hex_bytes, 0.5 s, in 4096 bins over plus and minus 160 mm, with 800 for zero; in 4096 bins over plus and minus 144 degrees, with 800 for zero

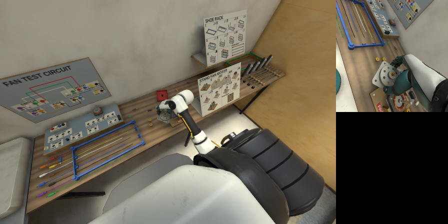R -18 614 408, 0 100 0, -91 0 41, 64, tips 15 8 124, 24 87 126, 6 87 125, -10 42 57, -22 41 52. Base. Head -29 55. Camera 1553, 0 82 57, 100 0 0

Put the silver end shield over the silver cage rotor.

4D07027B080780491E7A88008008008008008008008008007F480E7F5800800800800800800800800
